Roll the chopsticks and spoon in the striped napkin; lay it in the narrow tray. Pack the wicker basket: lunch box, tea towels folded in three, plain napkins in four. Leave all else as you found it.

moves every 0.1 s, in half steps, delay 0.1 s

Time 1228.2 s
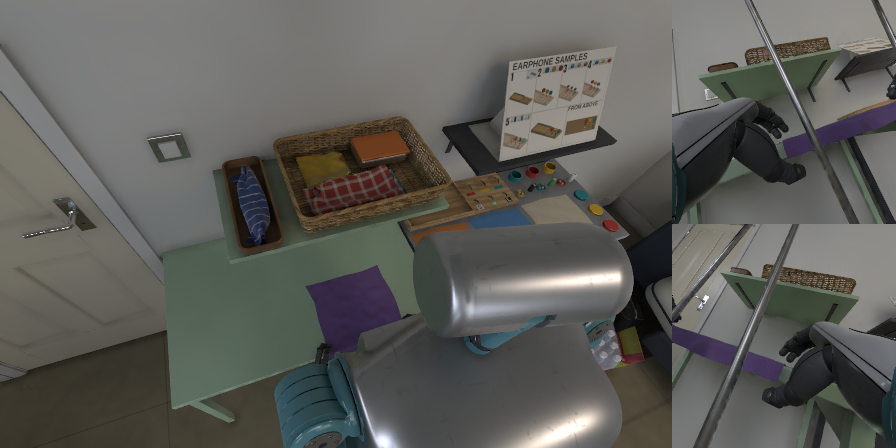C555 R574777339424547545481418554058t515511624i522583625m504583625e632710290 L512778317532547582519582446058t515489624i521417625m504417625e500710243

R490498510 L500500512
Rt501501500i500498500m500498500 L500500506t500499500i500502500m500501500
R500498502
R500496500i500499500m501500500 L500496500t500498500i500501500m500500501
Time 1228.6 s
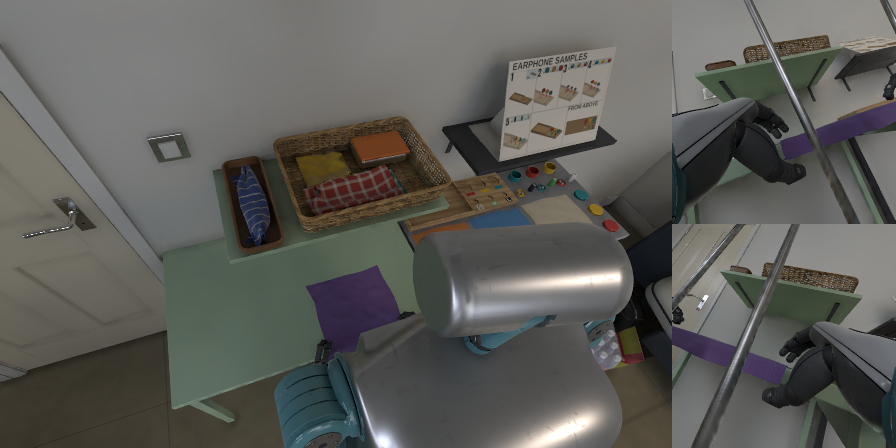C555 R573777341424547545481418554056t515511624i521583625m504583625e631710291 L512778319532547582519582446057t515489624i521418625m504417625e500711244

R500494498t500506500i500497500m500499500 L500494500t501493500i500503500m500502500
R500492498t500502500i500498500m500498500 L500494498t500496500i500504500m500504500
R502492496t500503500i500498500m500499500 L502494496t500494500i500505500m500503500
R502492496t500509499i499494499m500496499 L502492494t500499500i500501500
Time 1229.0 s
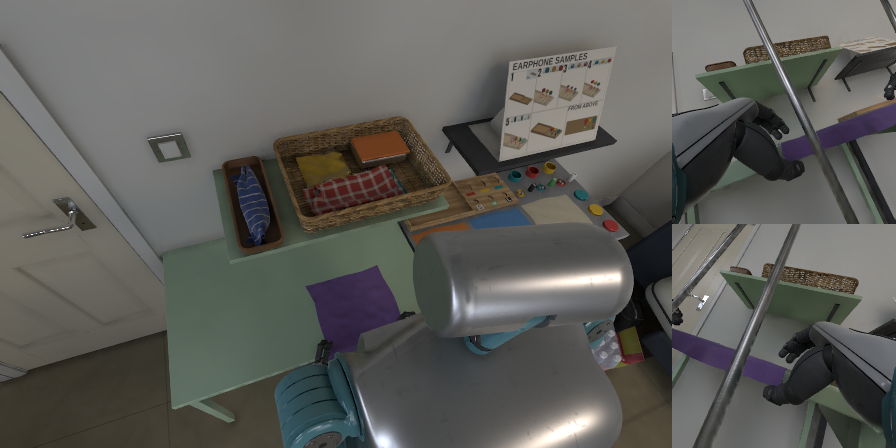C555 R573776341424547545481418554051t515514624i521580625m504581625e633710290 L512777319532547582519582446049t515484624i521421625m504420625e500710243

R502492494t500504500i500496500m500496500 L502490494i500501500
R504492494t500504500i500495500m500495500 L502490496t500494499i500505499m500503499
R504492492t500502501i500496501m500496501 L502492494t500499500i500501500m500502500
R504490494t500503500i500496500m500495500 L504490492t500496500i500504500m500507500
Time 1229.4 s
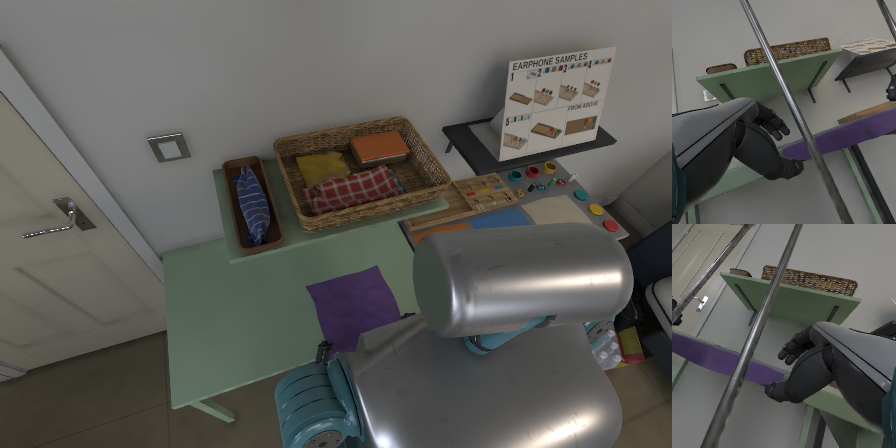C555 R573774339424547545481418554041t515520624i521575625m504576625e635709287 L512775318532547582519582446042t515481624i521425625m504422625e500709239

R502490492t500503500i500495500m500495500 L504490492i500503501m500504501
R502490492t500504500i500494500m500495500 L502490492t500492500i500509500m500508500
R502488496t500504500m500495500 L500490494t500497500i500505500
R502490496t500504500i500495500m500495500 L500490496t500493501i500506500m500506500
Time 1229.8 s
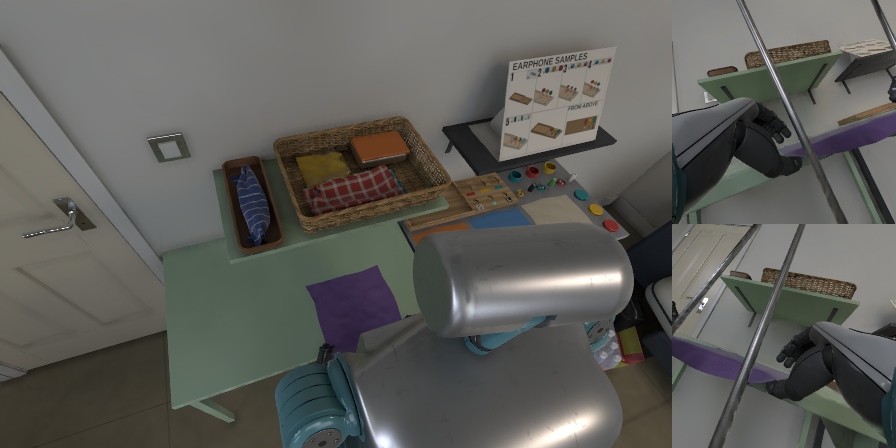C555 R574772338424547545481418554031t516524624i521568625m504570625e637707285 L513772316532547582519582446031t515476624i521431625m504429626e500708236

R502494496t500504500i500495500m500495500 L502492496t500498500i500505500m500505500
Rt500504500i500495500m500495500 Lt500497500i500505500m500505500
R500500498t499504500i500495500m500495500 L502500498t500495500i500505500m500506500
R500502496t499504500i500495500m500495500 L502502498t500496500i500505500m500505500
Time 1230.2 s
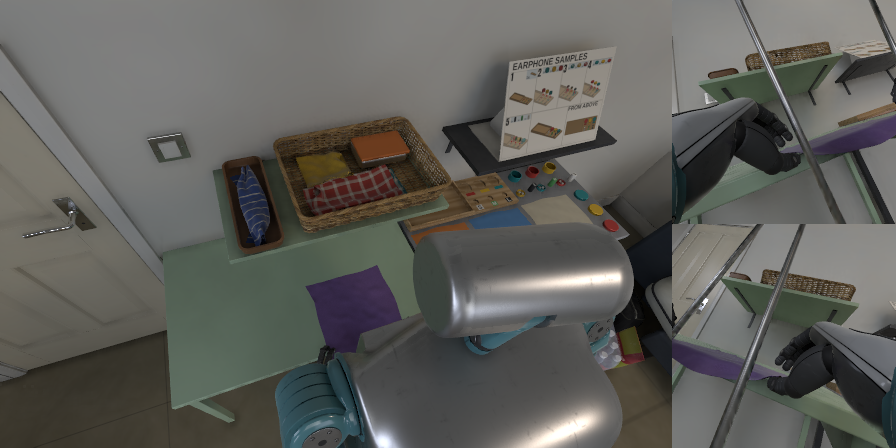C555 R574771337424547545481418554020t516528624i521563626m504564625e638706284 L513771316532547582519582446021t516472624i521437625m504436625e500707234

Rt500504500m500495500 L502504498t500496500i500504500m500505500
R502504498t500505500i500496500m500495500 L500504498t500495500i500505500m500505500
R502504498t500505500 L500504498
R500504498t500505500i500494500m500495500 L500504498t499495500i500506500m500506500
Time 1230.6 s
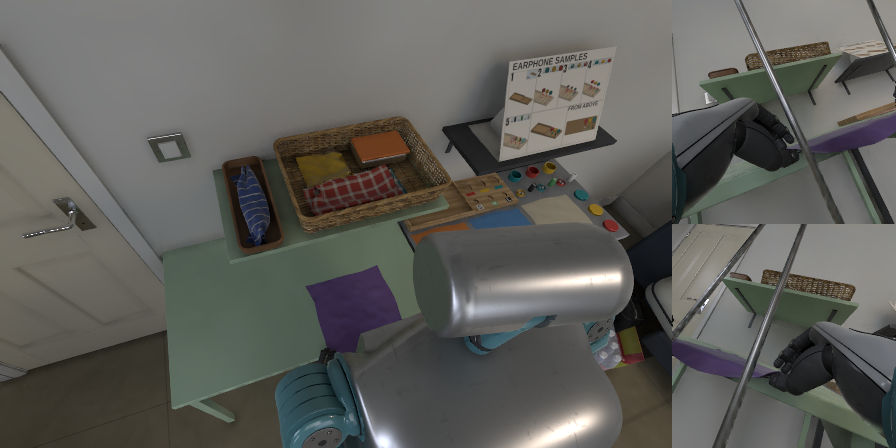C555 R574771337424547545481418554009t515533624i521558626m504558625e638707284 L513772315532547582519582446009t516467625i521442626m504442626e500707234

R500504498t500505500i500494500m500495500 L502502498t499495500i500506500m500506500
Rt500505500i500493500m500495500 L502502498t500495500i500506500m500506500
Rt500505500i500493499m500494500 Lt500495500i500507499m500506500
R500500500t500505500m500495500 Lt500494499m500506499
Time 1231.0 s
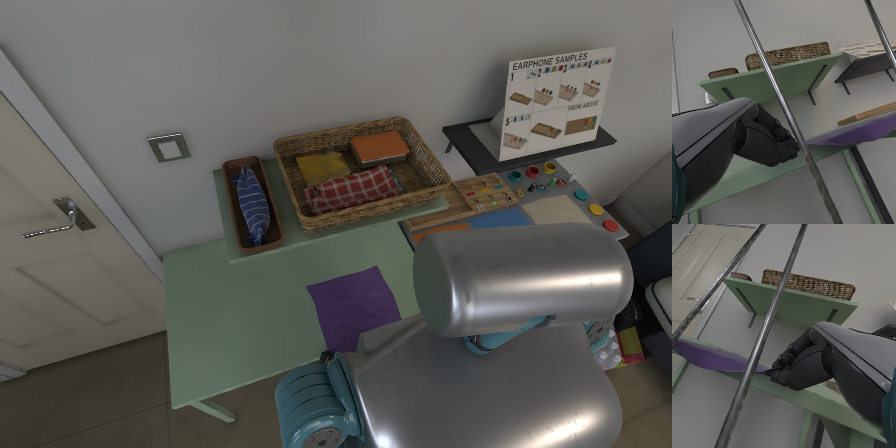C555 R574772336424547545481418554000t515539625i521552626m504552626e637707284 L514772315532547582519582446000t515462625i521448626m504448626e501707235

Rt500507500m500495500 Lt500493499
Rt500507499i499498499m500498499 Lt501487496i499509497m501505497
Rt501514495i499491497m500495497 Lt502479492i498515494m501508495
Rt503522490i498484493m500492495 Lt503472488i497519491m501510494
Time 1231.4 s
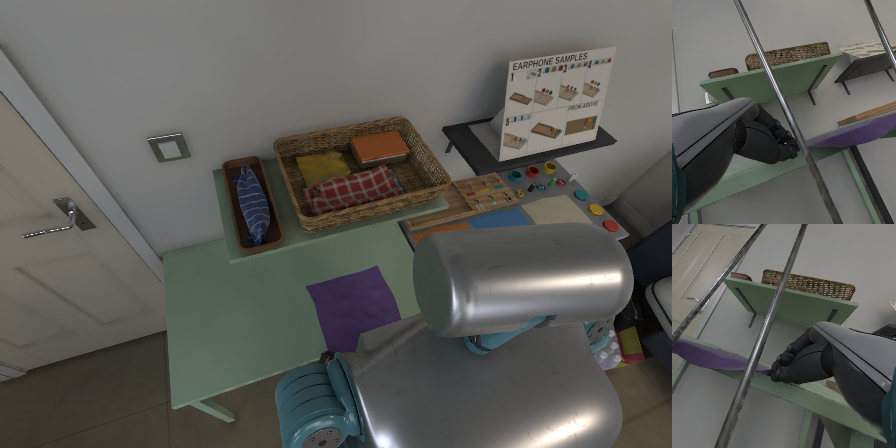C555 R575772336424547545481418554000t514540626i521552626m504550627e637707284 L514772315532547582519582446000t515461625i522449626m504450626e501707235

Rt503527488i498481492m501490495
Ri498483492m501491495
hold
Rt504527488
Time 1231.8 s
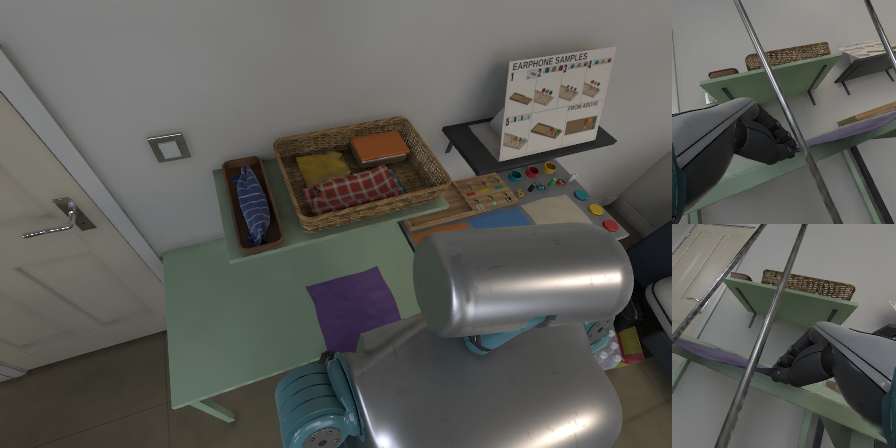C555 R574772336424547545481418554000t514540625i521549625m504548626e637707284 L514772315532547582519582446000t512459624i521451625m504450626e501707235

hold
hold
Rm502492496
hold
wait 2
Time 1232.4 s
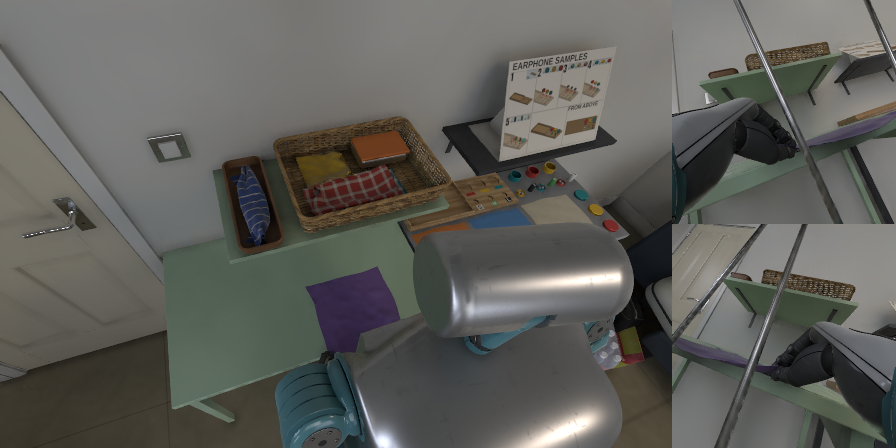C555 R575772336424547545481418554000t515541625i522549625m506548625e637707284 L514772315532547582518582446000t512459624i521451625m504450626e501707235

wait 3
R500494500e498494500 L500494500e502494500
R500480500e498480500 L500480500e500480500
R500462500e500466498 L500464500e496466498
R500450500e506456494 L500452500e494456492
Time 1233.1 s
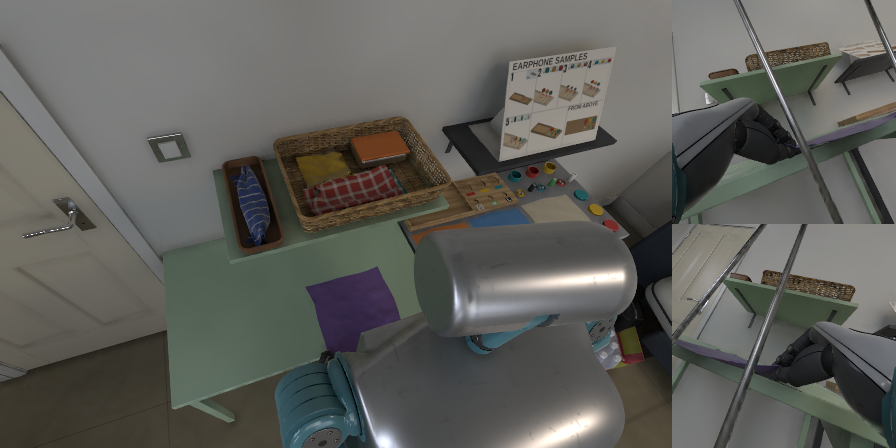C555 R574770336424547545481418554000t516541625i522549625m507548625e637705284 L514770315532547582519582446000t512459624i521451625m504450626e501706235

R500444500e512452490 L498444500e494452484
R500452498500500500500e506456494 L500450500e496454490
R500456498e502458496 L500454500e496458494
R500458500e500460500 L500458500e496460498
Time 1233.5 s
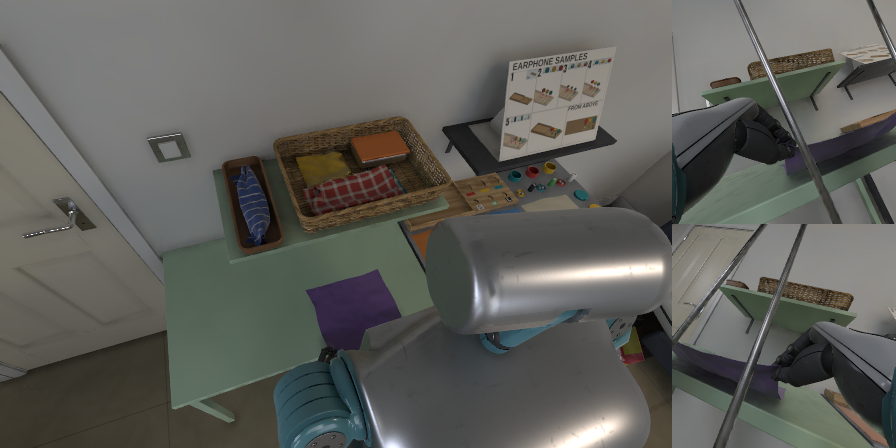C555 R574759336424547545481418554000t516541625i522549625m507548625e639695282 L513760315532547582519582446000t512459624i521451625m504450626e499696232

R500458500e500460500 L500458500e496460498
R500462500e496462502 L500462500e496460504
R500472500e488466508 L500472500e498466514
Re490482508 Le498482512
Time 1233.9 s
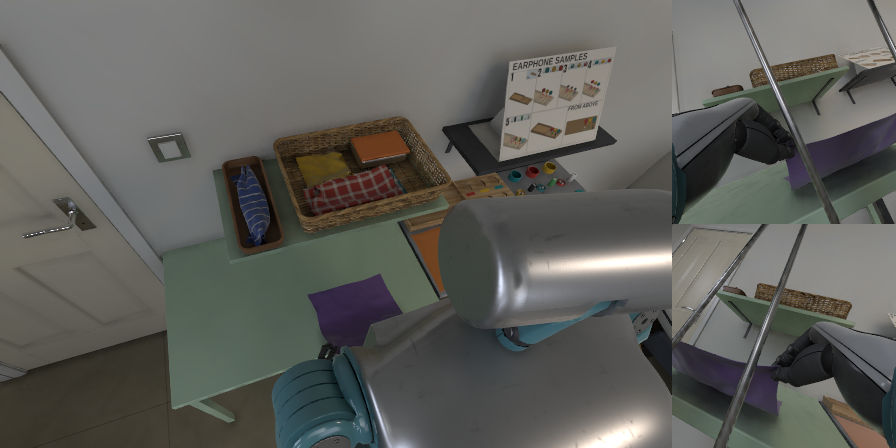C555 R574750336424547545481418554000t516541625i522549625m507548625e639686282 L513751315532547582519582446000t512459624i521451625m504450626e499687232

hold
hold
hold
hold
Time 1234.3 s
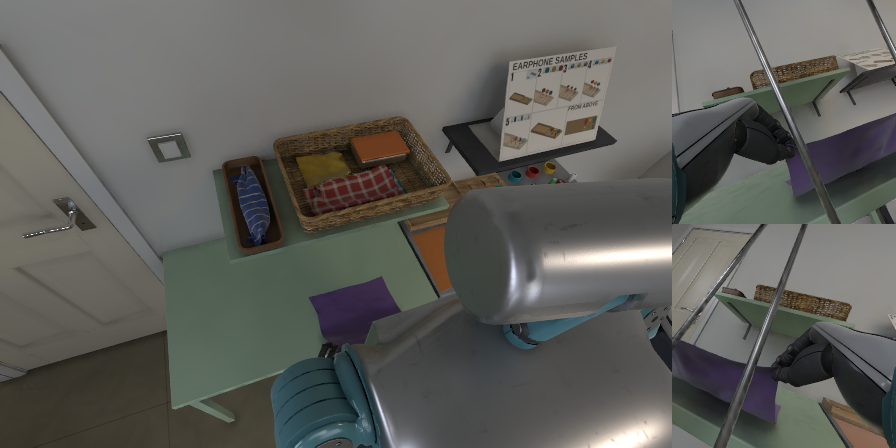C555 R574749336424547545481418554000t516541625i522549625m507548625e638684283 L513749315532547582519582446000t512459624i521451625m504451626e498685234

hold
R498486504492500498500 L498484504492500496500
R496470508484500494500 L498470508484500494500
R498464508482500492500 L496462508482500494500
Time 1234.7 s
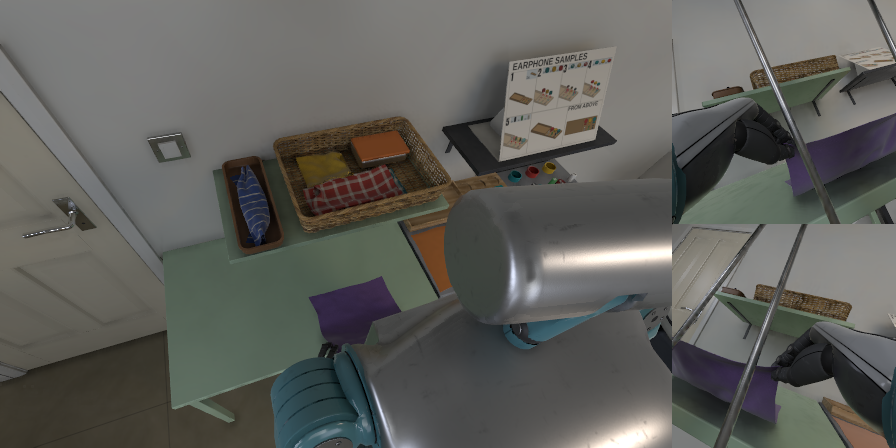C555 R574748337424548544480419555000t516541625i522549625m507548625e639684282 L513748315532549581519581444000t512459624i521451625m504451626e498684231

R498464508482500494500 L496462508482500494500
R496464508480500494500 L496462510482500492500
R494464508480500494500 L496464510482500492500
R494464508482500492500 L494464508482500492500
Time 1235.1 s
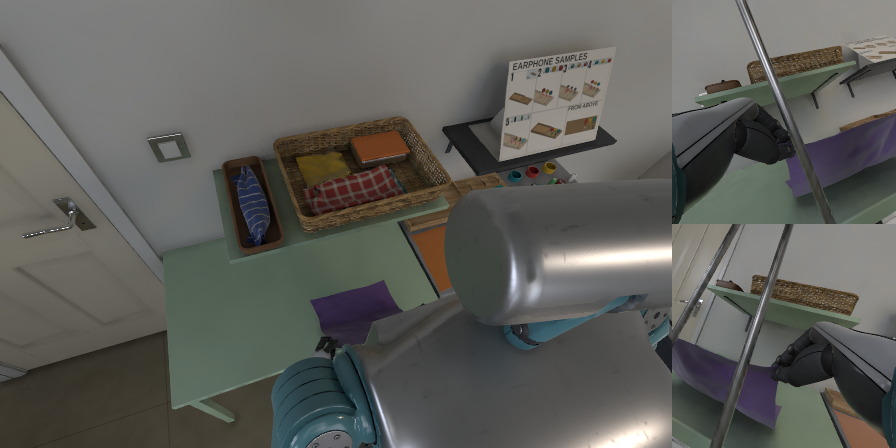C555 R574741338427558536477429566000t516541625i522549625m507548626e649677276 L513741317535558574523571433000t512459624i521451625m504450626e495678221

R496466510482502494500 L494464508482500492500
R496466510482502494500 L496464510482500494500
R496466510482500494500 L496464510484500494500
R496464510482500494500 L496464512484500492500
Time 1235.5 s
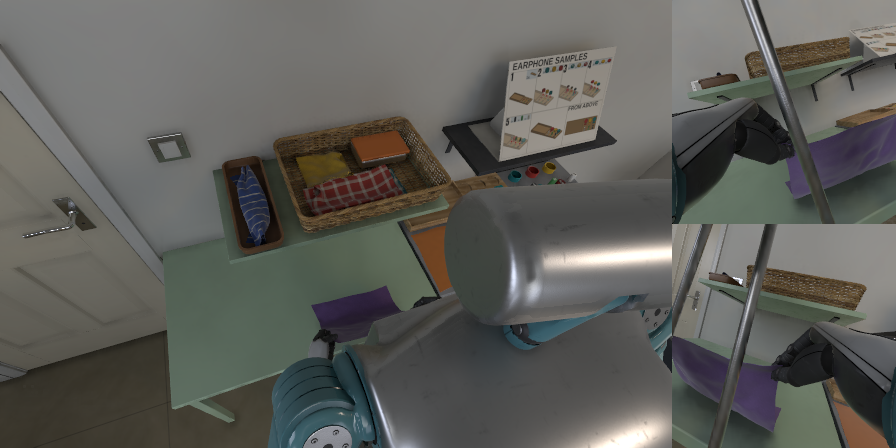C555 R573734340430566528474440576000t516541625i522549625m507548626e655673273 L512734318538566565526560424000t512459624i521451625m504450626e491673215

R494466510482500494500 L496466510482500492500
R494466510482500494500 L496466510482500494500
R496466512484500494500 L496466510484500494500
R496466512484500492500 L496466512484500494500
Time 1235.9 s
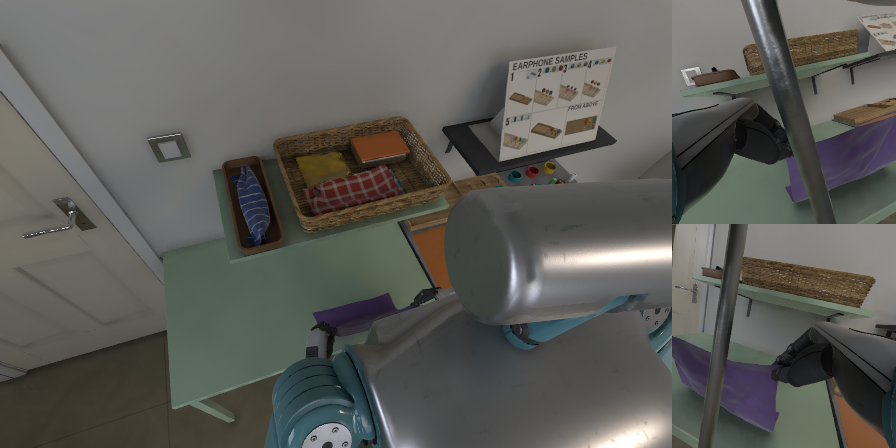C555 R572727341433572518471452583000t516541625i522549625m507548626e659669273 L511726320542572556529548417000t512458624i521451625m504450626e486670212

R494468510482500492500 L494466512482498494500
R494466510482500494500 L494466512482500494500i498517492
R496466510482500494500 L496466510482500492500
R496468512482500494500 L496468510484500492500
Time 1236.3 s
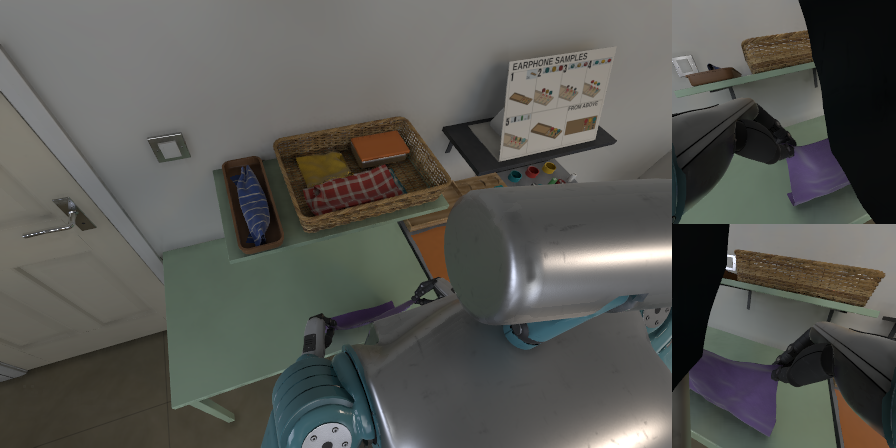C555 R571720343436577508469465588000t515541625i523549625m507548626e661668274 L510719322545577546531535412000t512458624i521451625m504450626e482669212

R494468512482500494500 L494468512484500494500
R494466512484500494500 L494466512482500494500
R494466512484500494500 L494466512482500494500
R496468512482500492500 L496468512482500494500
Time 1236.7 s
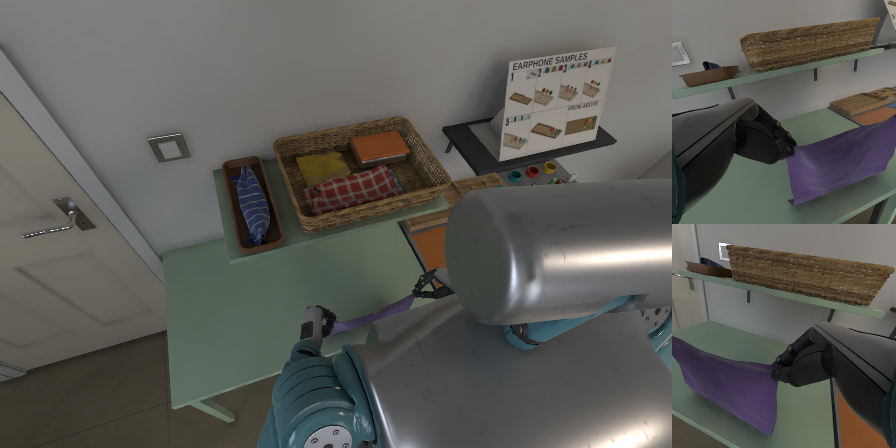C555 R570713345440580498468478592000t515541625i523549625m507548626e661669277 L510713324548580536532522408000t512458624i521451625m504450626e476669215

R496470512482500492500 L496472512484500494500
R498482508 L498482506490500496500
R498494502 L498494502496500498500
L500498500
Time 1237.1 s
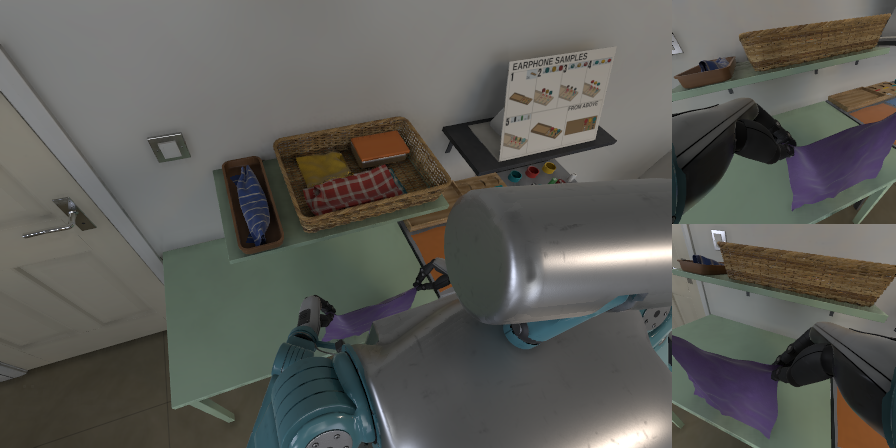C555 R569707347443582489467490594000t515541625i523549625m507548626e661672283 L509707326551582527533511406000t512458624i521450625m504450626e472671220

hold
hold
hold
hold
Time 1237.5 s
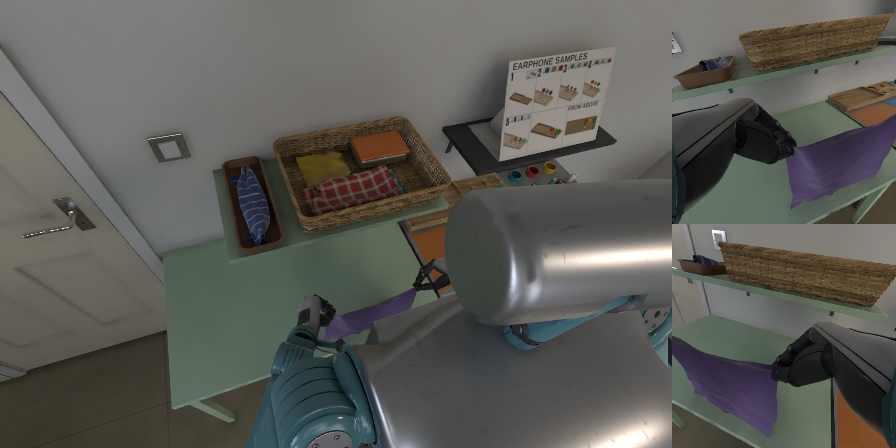C555 R569707347443582489467490594000t515541625i523549625m507548626e661672283 L509707326551581527533510406000t512458624i521450625m504450626e472671220

hold
hold
hold
hold
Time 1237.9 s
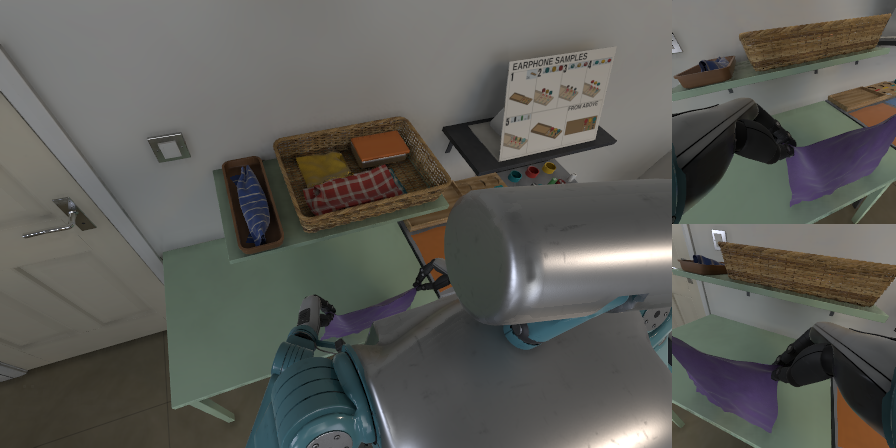C555 R569707347443582489467490594000t515541625i523549625m507548626e661672283 L509707326551581527533510406000t512458624i521450625m504450626e472671220

hold
hold
hold
hold
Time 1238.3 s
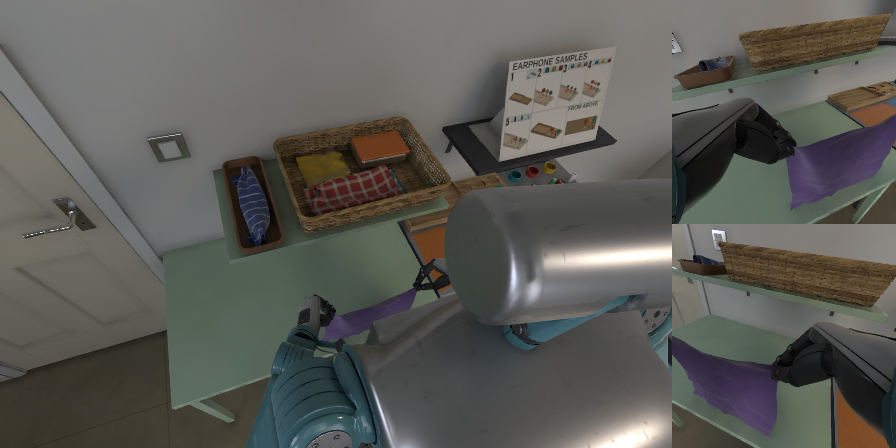C555 R569707347443582489467490594000t515541625i523549625m507548626e661672283 L509707326551581527533510406000t512458624i521450625m504450626e472671220

hold
hold
hold
hold
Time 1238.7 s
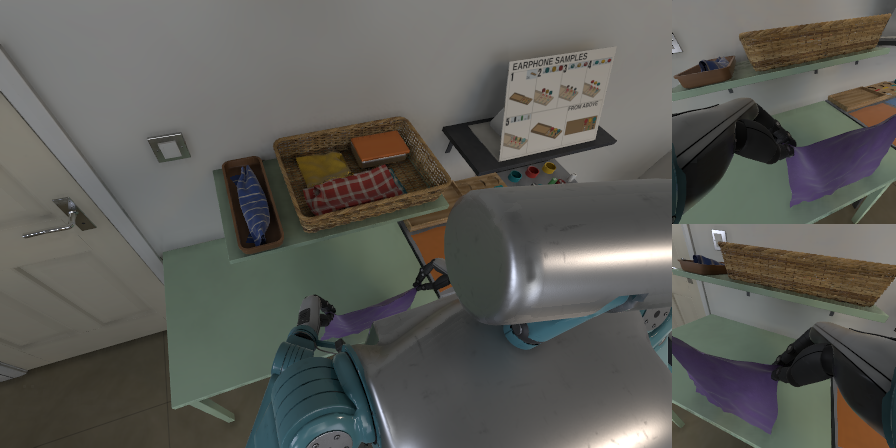C555 R569707347443582489467490594000t515541625i523549625m507548626e661672283 L509707326551581527533510406000t512458624i521450625m504450626e472671220

hold
hold
hold
hold
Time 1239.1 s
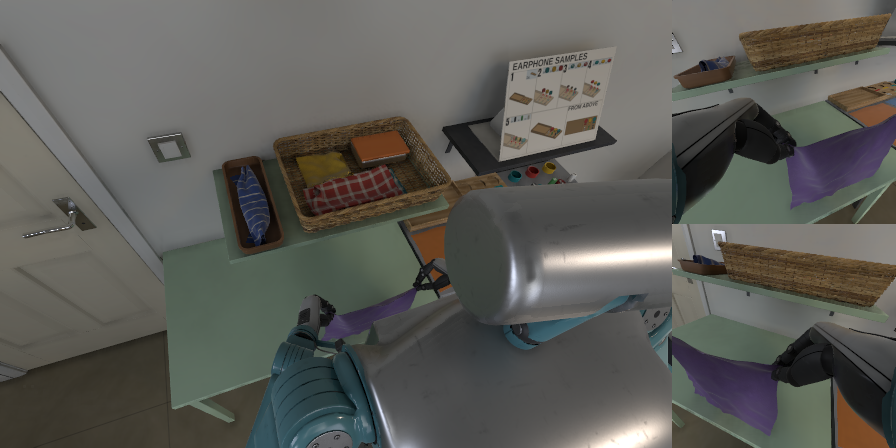C555 R569707347443582489467490594000t515541625i523549625m507548626e661672283 L509707326551581527533510406000t512458624i521450625m504450626e472671220

hold
R498508506 L498508506
R496514512 L496516512
R494518516 L494520516
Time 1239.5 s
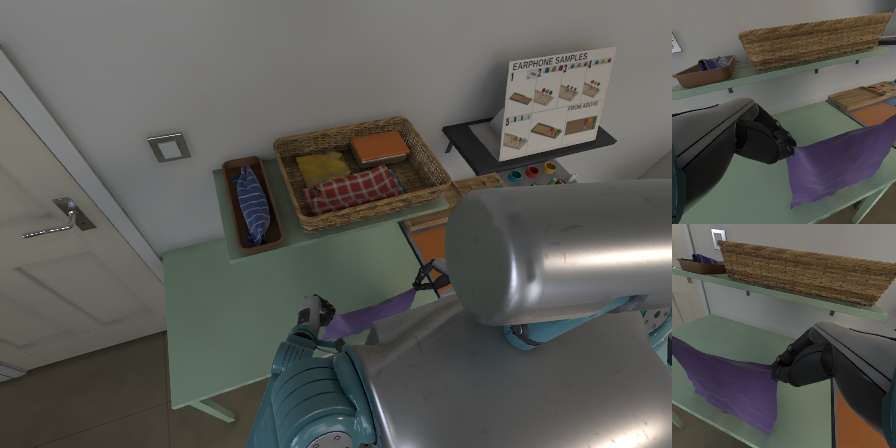C555 R569708348443582489467489594000t515541625i523549625m507548626e661672283 L509708327551581527533510406000t512458624i521450625m504450626e472671220

R494520518 L494518516
R494520518 L492518518
R494518520 L492518520
R493516522 L493518522
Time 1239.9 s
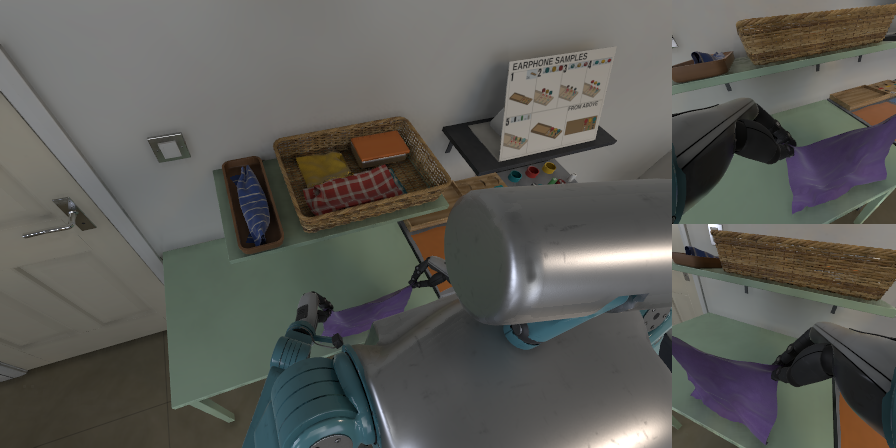C555 R568712352443582489467490594000t515541625i523549625m507548626e659674287 L507712331551581527533510406000t512458624i521450625m504450626e471673224

R493518524 L491518524
R491518524 L491518524
R491520524 L491520524
R491522524 L491522524
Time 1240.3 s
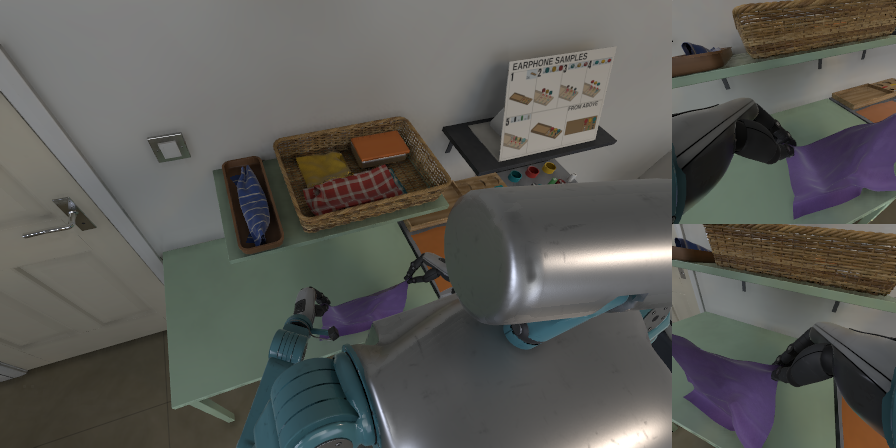C555 R566716357443582489467490594000t515541625i523549625m507548626e657677291 L506716336551581527533510406000t512458624i521450625m504450626e471676229

R493524524 L493522524502500500500
R493524526502502502500 L491524526
R493526526 L491526526502500502500
R491526526502500500500 L491528524502500502500
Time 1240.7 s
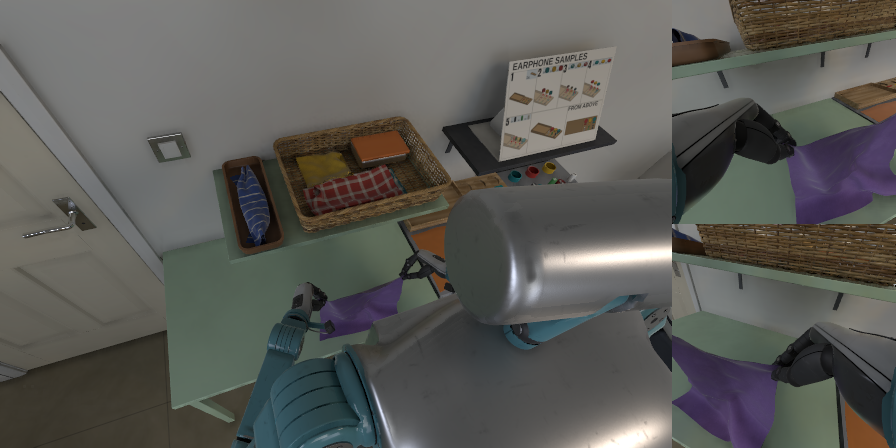C555 R564721362442581490468489594000t515541625i523549625m507548626e654679295 L504721341551581528533511406000t512458624i521450625m504450626e470678234

R491528526502500500500 L491528524
R493528524502500500500 L491528524502500500500
R493528522504500500500 L493528524504500500500
R493528524504500502500 L493528524
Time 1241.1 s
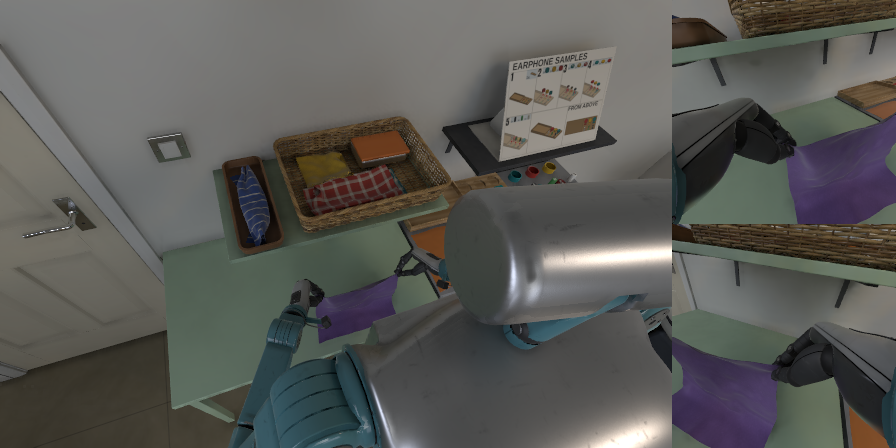C555 R562727368443581491467487594000t515541625i523549625m507548626e651681300 L502727347551581529532513406000t512458624i521450625m504450626e469680239

R493530522504500502500 L493530522504500502500
R493530522504500502500 L491530522504498502500
R493530522504500502500 L493530522504498502500
R493532522504500502500 L493530522504500502500
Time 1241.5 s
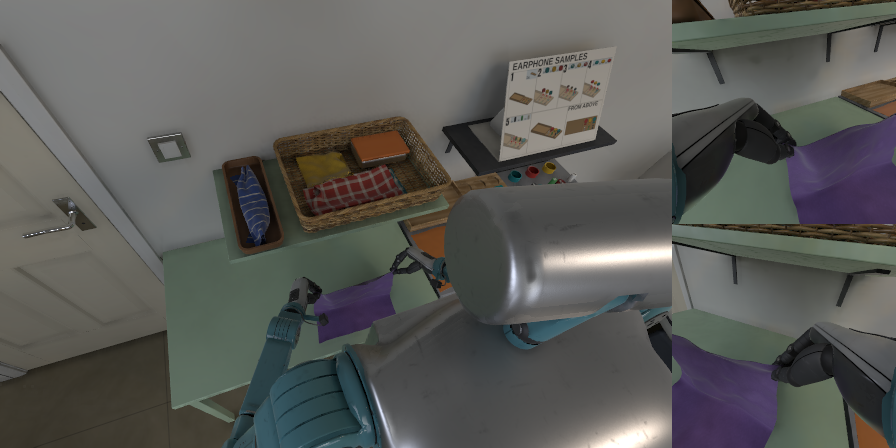C555 R560734373441581493467484593000t515541625i523549625m507548626e649682305 L500733352550581532533516407000t512458624i521450625m504450626e470681244

R492532520504500500500 L492532520504500502500
R492532520504502500500 L492534520504500502500
R494530518504502502500 L492530518504500502500
R498520512 L494520510
